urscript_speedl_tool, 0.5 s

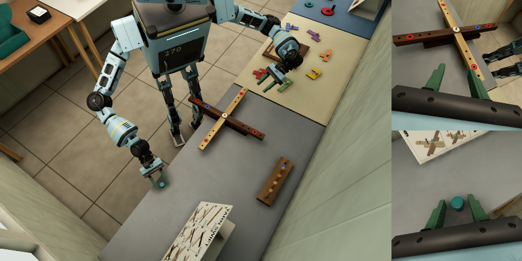R -214 1218 409, 47 57 -67, -82 -1 -58, 46. L 319 1076 896, -69 64 -33, -42 0 91, 48. Base. Camera 1240, -3 86 50, 100 4 0

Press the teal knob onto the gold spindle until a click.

speedl(in_tool([-0.001, 0.000, 0.001, 0.00, 0.00, 0.00]), a=5) # right
rq_move(239) # right
speedl(in_tool([0.000, 0.000, 0.000, 0.00, 0.00, 0.00]), a=5) # left
rq_move(144) # left
set_base([0.000, 0.000, 0.000])
